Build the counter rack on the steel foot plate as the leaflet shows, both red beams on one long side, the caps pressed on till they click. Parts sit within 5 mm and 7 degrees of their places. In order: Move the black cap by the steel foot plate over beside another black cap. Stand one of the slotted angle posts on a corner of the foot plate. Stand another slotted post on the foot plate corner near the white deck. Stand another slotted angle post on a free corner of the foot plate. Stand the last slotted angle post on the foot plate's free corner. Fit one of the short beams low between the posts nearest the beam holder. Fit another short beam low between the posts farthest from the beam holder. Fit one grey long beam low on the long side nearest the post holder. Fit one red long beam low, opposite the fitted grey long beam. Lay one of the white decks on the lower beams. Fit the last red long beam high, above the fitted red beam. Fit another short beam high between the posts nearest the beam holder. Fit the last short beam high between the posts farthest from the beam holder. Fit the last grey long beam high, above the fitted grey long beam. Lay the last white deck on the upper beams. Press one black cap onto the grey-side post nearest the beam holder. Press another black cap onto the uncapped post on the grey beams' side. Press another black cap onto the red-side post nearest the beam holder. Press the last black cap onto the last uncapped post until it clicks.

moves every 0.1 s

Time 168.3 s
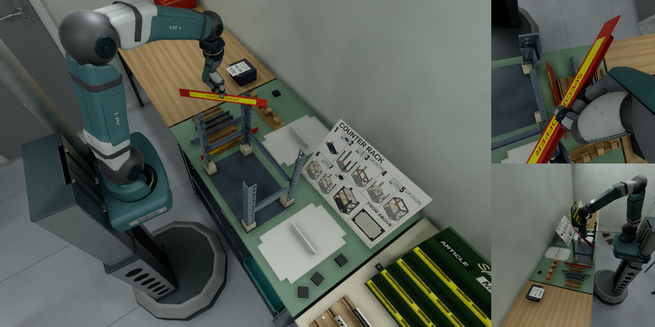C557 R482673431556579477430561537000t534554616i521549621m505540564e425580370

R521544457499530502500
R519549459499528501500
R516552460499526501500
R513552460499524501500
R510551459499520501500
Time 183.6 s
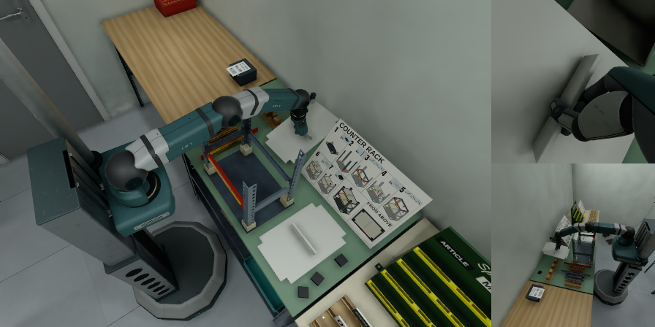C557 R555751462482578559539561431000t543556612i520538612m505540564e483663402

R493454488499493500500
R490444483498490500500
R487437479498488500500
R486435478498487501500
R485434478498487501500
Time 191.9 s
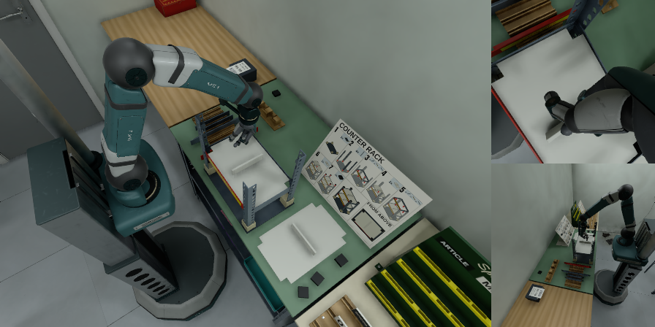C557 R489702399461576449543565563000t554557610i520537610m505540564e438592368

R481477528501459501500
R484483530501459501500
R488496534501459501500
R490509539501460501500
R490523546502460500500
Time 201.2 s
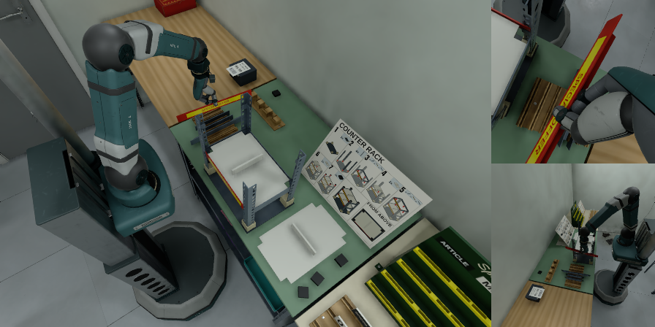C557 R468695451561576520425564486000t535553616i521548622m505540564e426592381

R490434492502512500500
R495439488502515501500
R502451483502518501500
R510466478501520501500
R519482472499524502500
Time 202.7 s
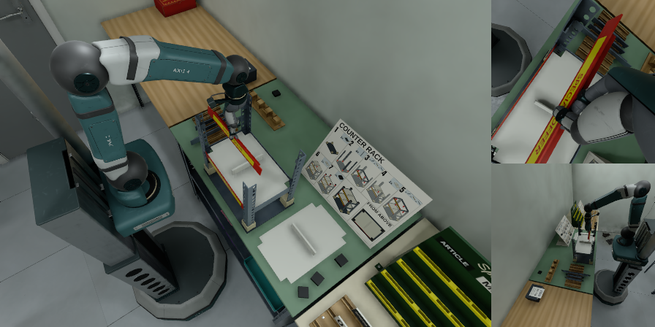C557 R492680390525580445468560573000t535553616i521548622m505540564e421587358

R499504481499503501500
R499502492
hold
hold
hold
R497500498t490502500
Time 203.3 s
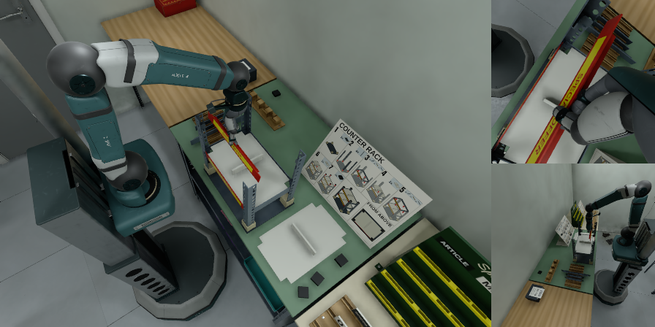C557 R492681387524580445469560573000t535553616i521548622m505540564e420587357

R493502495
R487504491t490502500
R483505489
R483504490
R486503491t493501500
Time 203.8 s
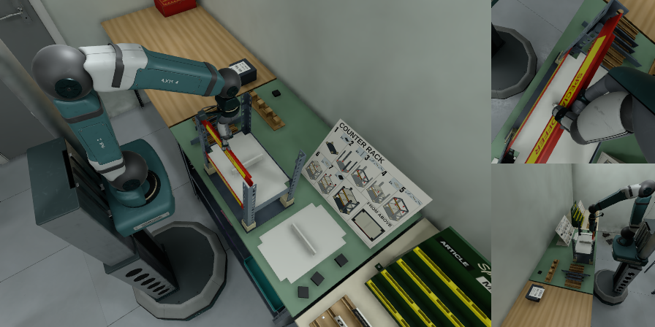C557 R485684382524580445469560573000t535553617i521548622m505540564e414587354

R490503494
R493505496500501501500
R496507497
R497509498
R496509498
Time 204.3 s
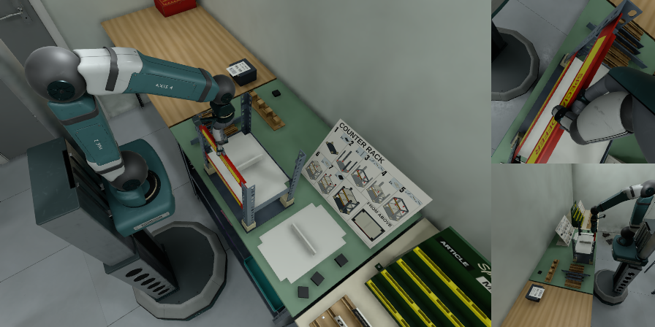C557 R482687380523580444469560574000t536553616i522547622m505540564e412587353

R495509497
R496509497
R497508498
R499506500
R502504501
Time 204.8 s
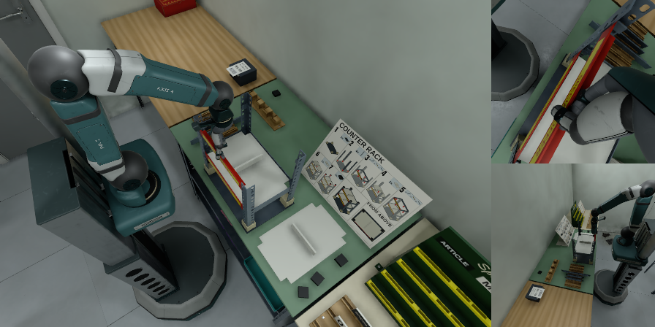C557 R481691380524580445469560574000t537552616i521546621m505540564e413587354

R503502502
R503500502
R502500501500500500500
hold
hold
hold
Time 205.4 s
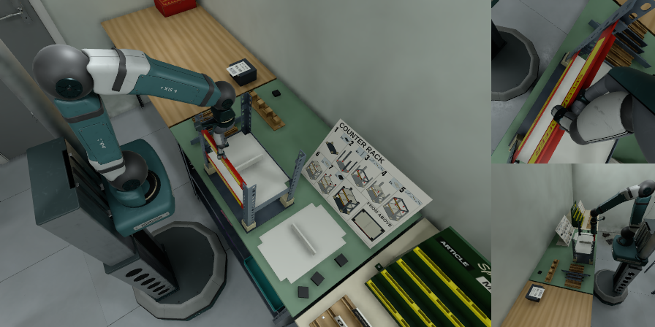C557 R482692380523580445469560574000t537552616i521547621m505540564e415587355

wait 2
Rt510493501i498501500
Rt511490503i499502500
Rt511487504i499502500
Rt509496499
Rt507504496
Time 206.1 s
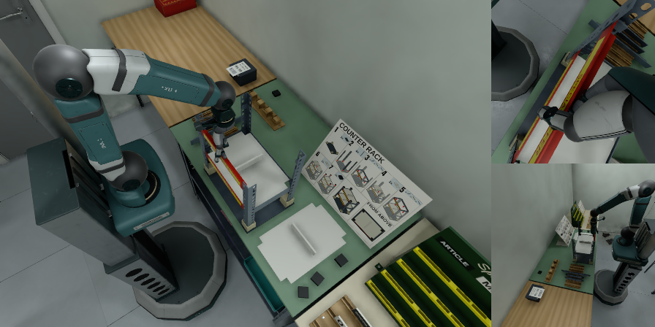C557 R482692380523580444469560574000t550542618i520548621m505540564e415587355

Rt503507495
Ri501500501
Rt499503499
Ri502499501
hold
hold
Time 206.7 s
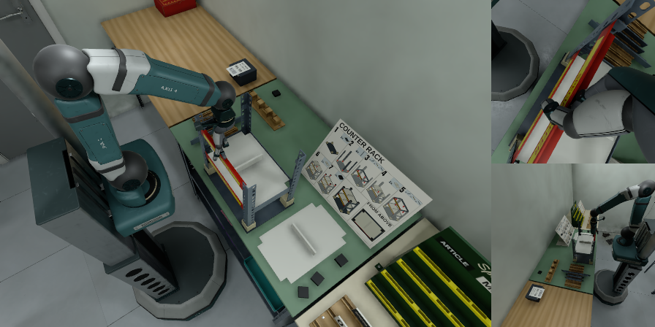C557 R482692380523580444469560574000t552549615i522546622m505540564e415587355

Ri499501500
R500499500i499502500
R501493500i499504500
R502486501i498502499
R502478503t498500501i499500500
R501473507500498500500t497500501
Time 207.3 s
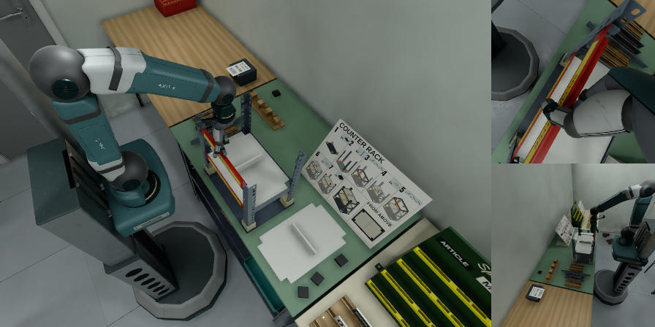C557 R483686381523580445469560574000t551549615i520549621m505540564e413587353

R501477519500494500500t496500502i501498500
R502487533500490500500t496500502
R503503546500486500500t497500502
R502518555500483500500t497500501
R499529558500481500500
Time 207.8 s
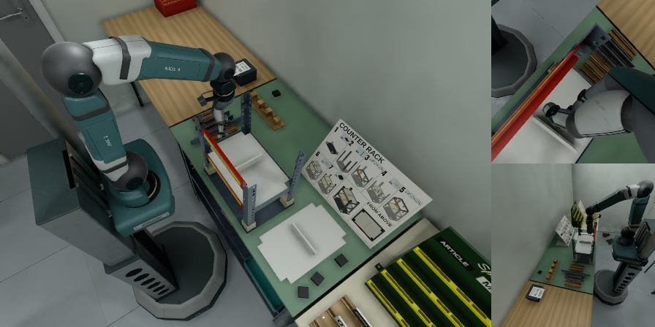C557 R484683400534580450455560566000t546549618i521547621m505540564e419587358

R495535557500479500500
R491539555500477500500
R487541553500477500500
R484542551501477500500
R483542550501476499500
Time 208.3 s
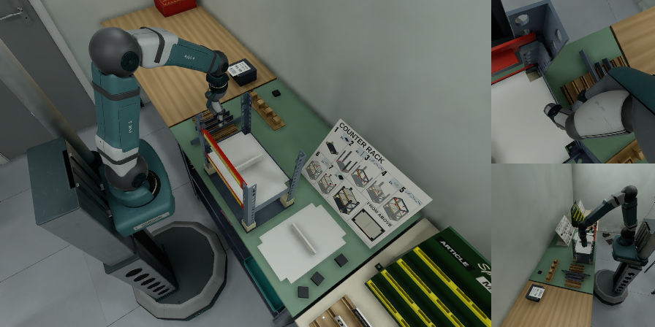C557 R478703429550580466433560543000t545549618i521547621m505540564e431593379

R482542550501476499500
R481543550501475500500
R481543550501475500500
R482543549501475500500
R482543548501475500500
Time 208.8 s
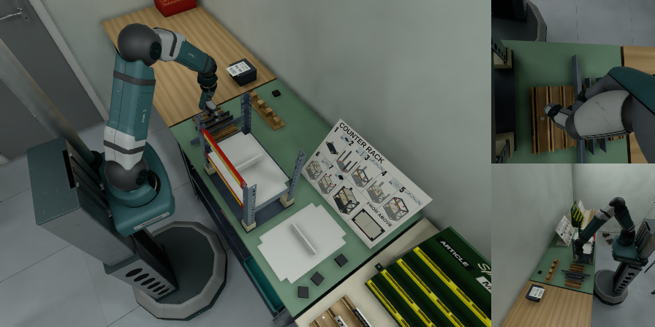C557 R469725456559580491421560511000t545549618i521547621m505540564e435605402

R482544549501475500500
R483544549501475500500
R484542548501476500500
R486538542501478500500
R488532535501481500500
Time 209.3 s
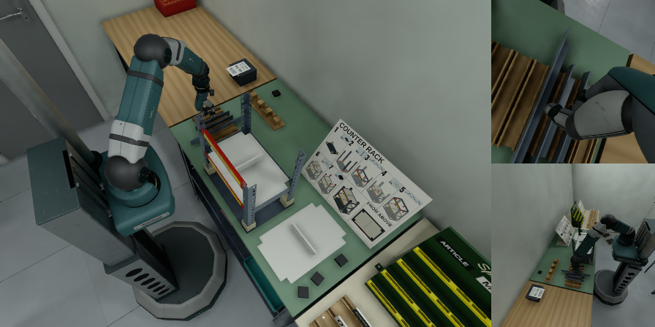C557 R459746481557580516423560477000t545549618i521547621m505540564e433625422

R492523525502486500500
R495514516501492500500
R498506507501496500500
hold
hold
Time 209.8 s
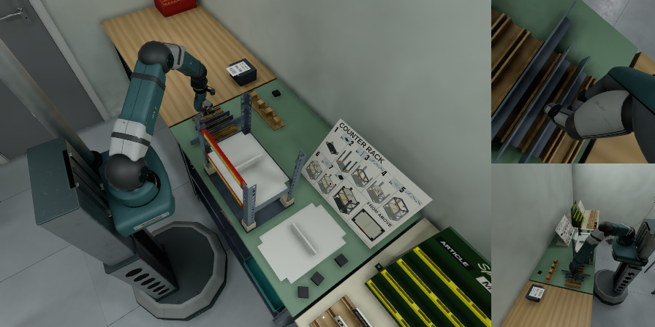C557 R456753489555580525427560467000t545549618i521547621m505540564e432633427

hold
R501500500t499506498
hold
hold
Rt500502499
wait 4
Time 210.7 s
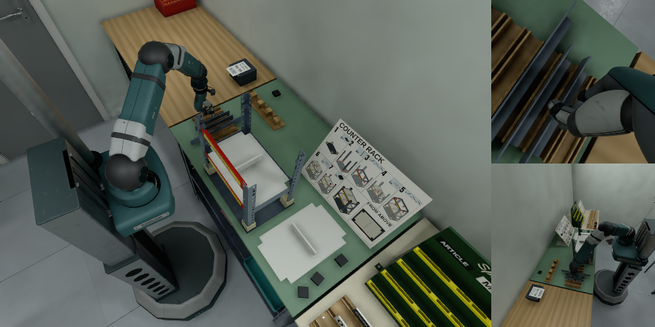C557 R457753489555580525427560467000t544555615i521547621m505540564e432633427

hold
R500503500
R500507500
R499512501
R499516501
R499516501
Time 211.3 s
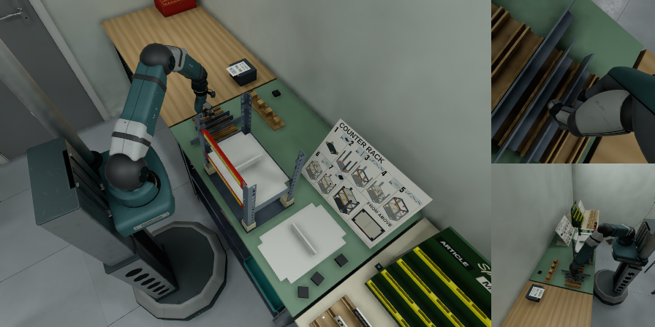C557 R456758490555580525427560467000t544555615i521547621m505540564e432636429

R500515500
R500511499
R501508498
hold
hold
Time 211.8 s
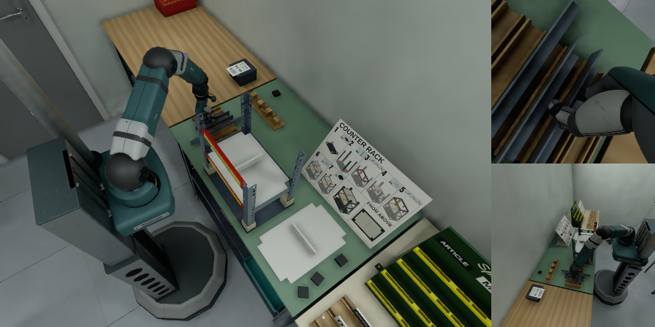C557 R456763490555580525427560467000t544555615i521547621m505540564e432640430

hold
R500500499
Rt484500502
hold
Rt484501501
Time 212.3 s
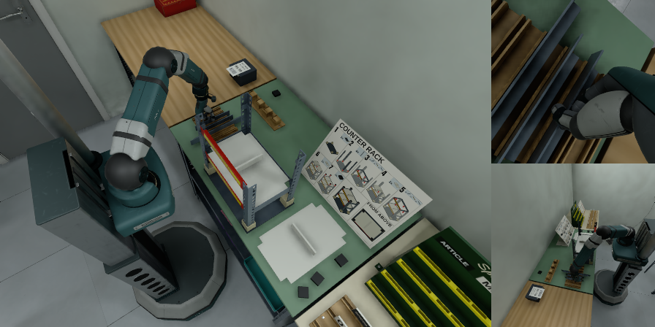C557 R457763489555580525427560467000t536554617i521547621m505540564e432640430

Rt481502499i500501500
Rt482504498
Rt482504498
Rt482505498i501501501
hold
Ri502501501
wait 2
R500495499
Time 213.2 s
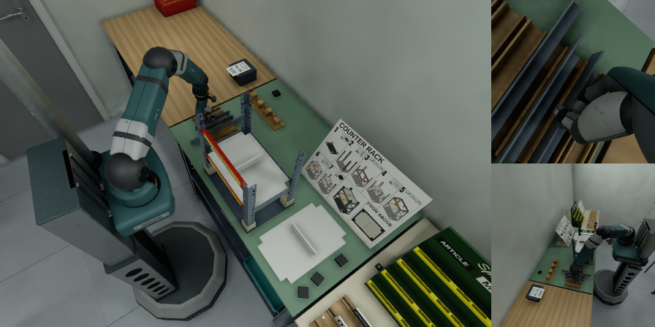C557 R457763489555580525427560467000t534554617i521547621m505540564e432640430

R501488498
R501478498
R501472497500501500500
R501471497500503500500t486504499
R502473495500506500500
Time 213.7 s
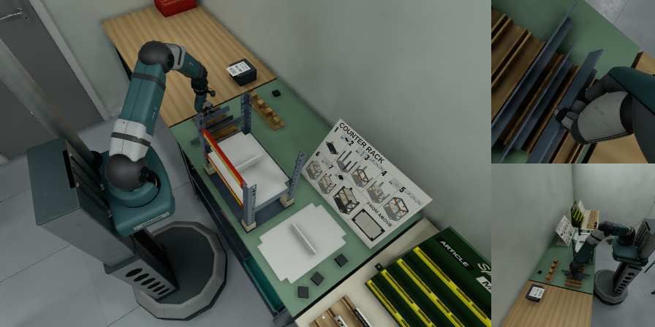C557 R457752488555580525427561469000t535554617i521548622m505540564e432632426

R503473489500513500500
R505469483500521500500
R508463477500529500500
R510457472500536500500
R512454468500541500500
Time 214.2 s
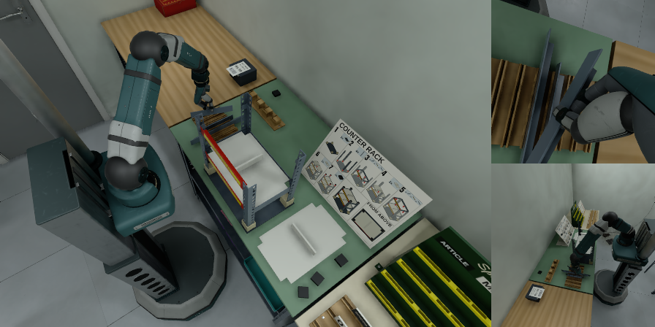C557 R461735478561580500420560502000t535554617i521548622m505540564e432618416

R513453466501543500500
R514453465501544500500
R514453465500544501500
R515452464500544501500
R516451464501545501500
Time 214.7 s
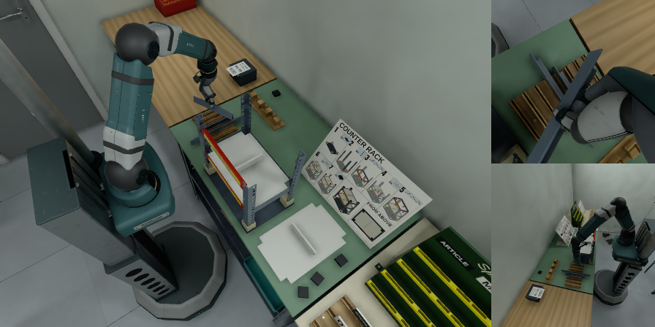C557 R468710458543580459445559559000t535554617i521548622m505540564e433602398

R516451462501545501500
R517451461501544501500
R517450461501544501500
R517450460502544501500
R518452459502544500500
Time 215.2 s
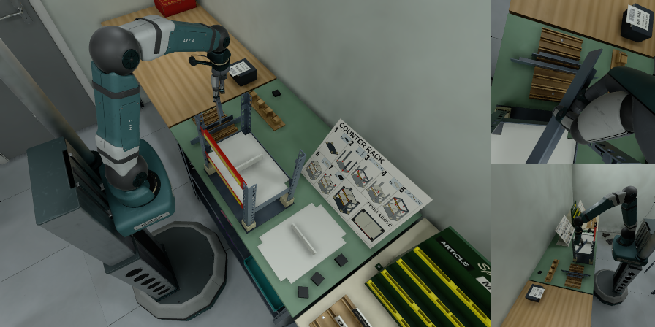C557 R475684437500582443506557582000t535554617i521548622m505540564e429591376

R519458459502543501500
R519468460501543501500
R519479462501543502500
R517493468501540502500
R513507476500534502500
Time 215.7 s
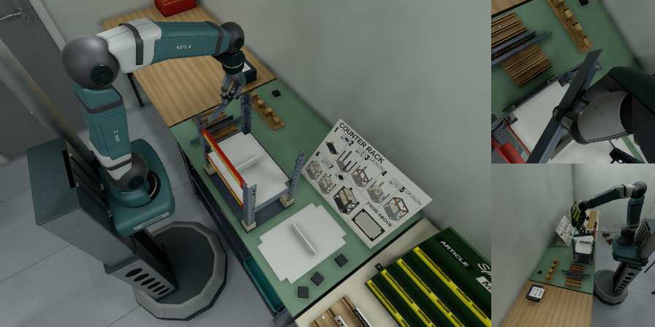C557 R483670418460583463561555556000t535554617i521548622m505540564e424588363

R507520487499527503500
R503526496498520504500
R500523501498513503500
R499516502499507502500
R498507501
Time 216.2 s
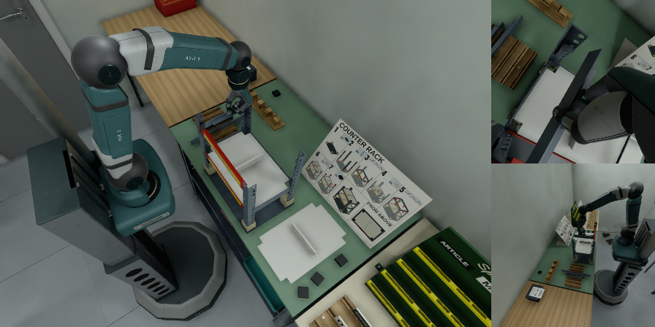C557 R484680416445580476573560532000t535554617i521548622m505540564e428589365

R499502500
hold
R501500500500500500500
R500500501
R498501503t491502500
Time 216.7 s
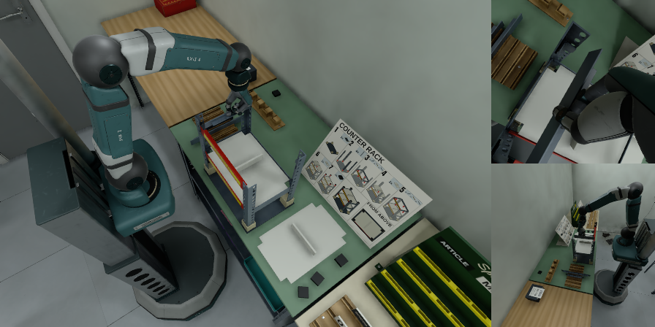C557 R483681416445580476574560531000t535554617i521548622m505540564e428589365

R495502507
R492504513
R489506517
R489506517
R491504514500501500500
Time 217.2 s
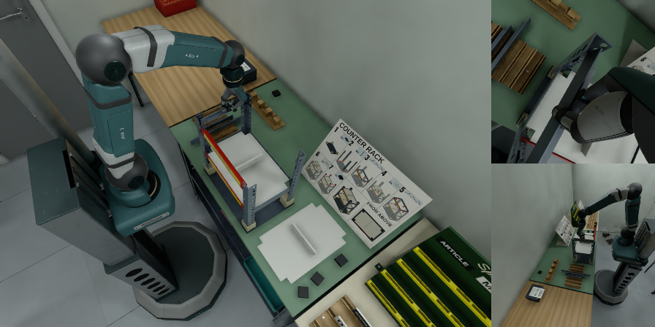C557 R479684423445580476573560531000t536553617i522548622m505540564e428589367

R494504510
R496505507
R497507505
R497509504
R497509504
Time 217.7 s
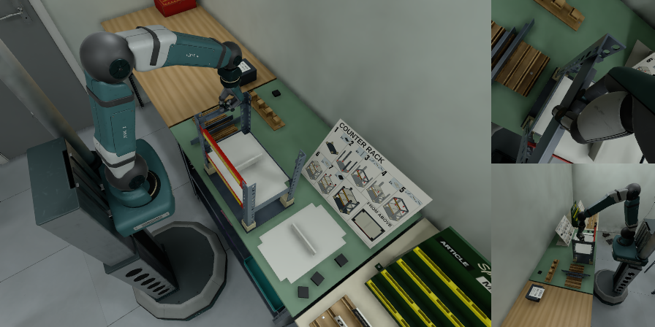C557 R477688426444580477574560531000t536553617i521547621m505540564e429590370

R497509504
R498509504
R498510503
R499508501
R500504499t494502500
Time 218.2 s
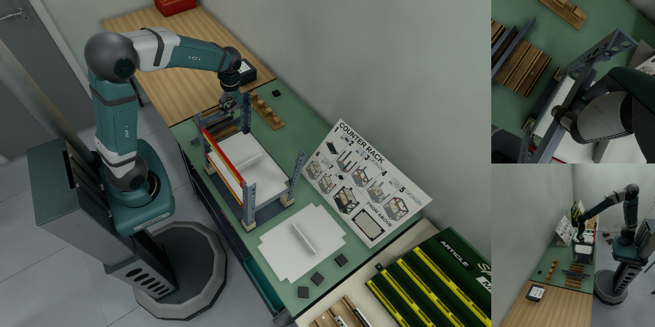C557 R476692427444580477573560531000t536553617i521547621m505540564e431590371

R502502498
R502500498
R501500498t493502500
hold
hold
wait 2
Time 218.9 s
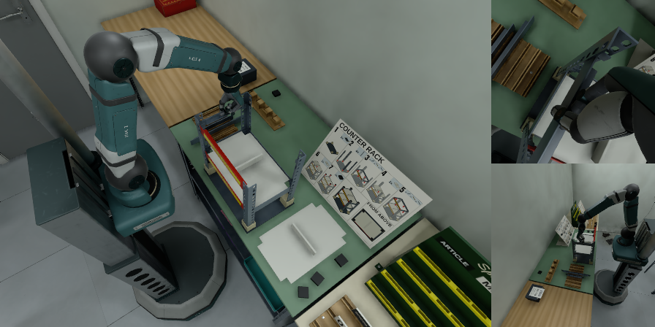C557 R477692426445580477574560531000t537553617i521547621m505540564e431590371

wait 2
Rt510493501i498501500
Rt511490502
Rt511487503i499502500
Rt509496499i499502500
Rt507504496i500503501
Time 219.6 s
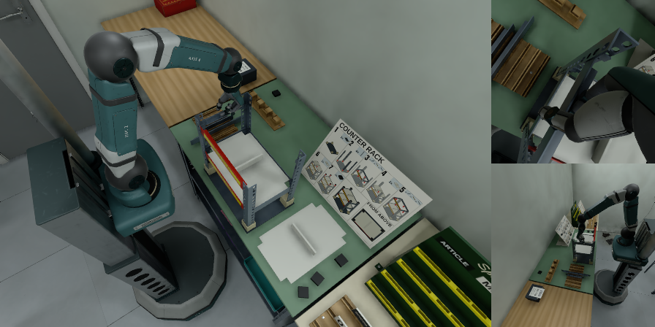C557 R477692426444580477574560531000t549542619i520547621m505540564e431590371

Rt503507496i501503502
Ri502503502
R500501500t499503499i502502502
Ri502502502
Ri502502502
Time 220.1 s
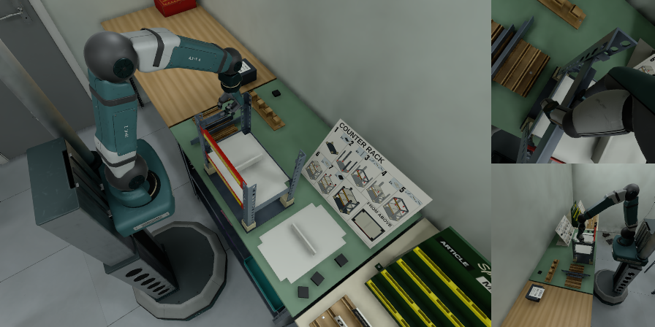C557 R477692426444580477574560531000t552549615i521547621m505540564e431590371

Ri501503502
Ri499504501
R500500500i499505501
R500494499i499505500
R501486498i498505500
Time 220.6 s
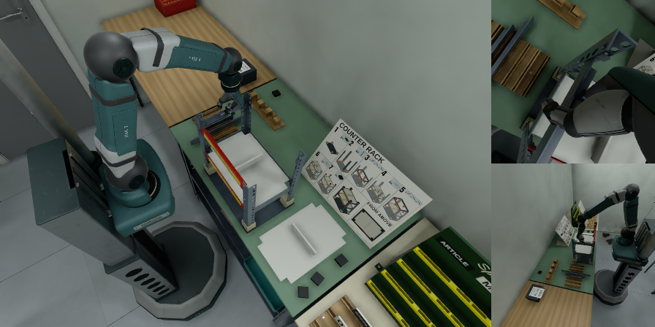C557 R477691426444580477574560531000t552549615i521549622m505540564e430590370

R501477499500498500500i499501500
R499472502500495500500t497499502i500498500
R496476509500487500500t495498503i501496500
R493487515500477500500t495498503
R492503522500469500500t496498502
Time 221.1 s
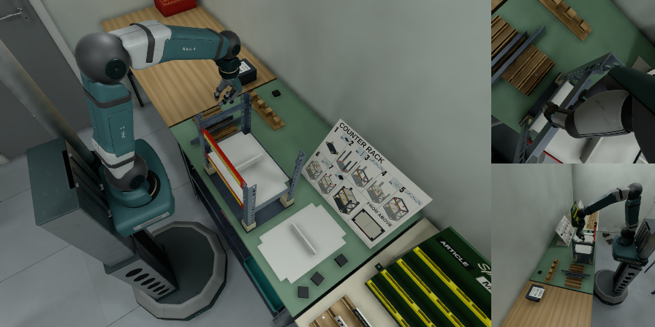C557 R476680428450580467567560544000t548547617i520548622m505540564e428589369

R491516526500464500500
R490525527500461500500t498498502
R490529527500460500500t499498501
R490532526500460500500
R490533526500460500500
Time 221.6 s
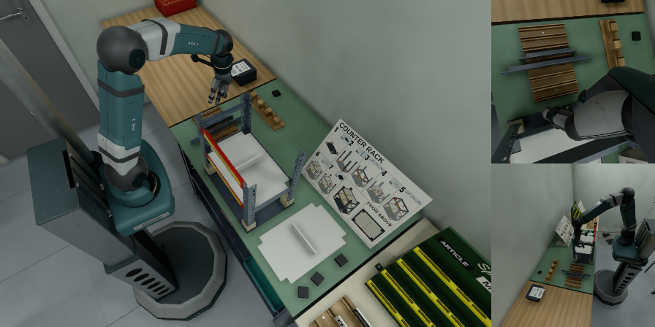C557 R472692441483580442522560577000t545545619i520547622m505540564e433594382

R490535525500460500500
R490535524501460500500
R491535524501460500500
R492536523501460500500
R492537523500459500500
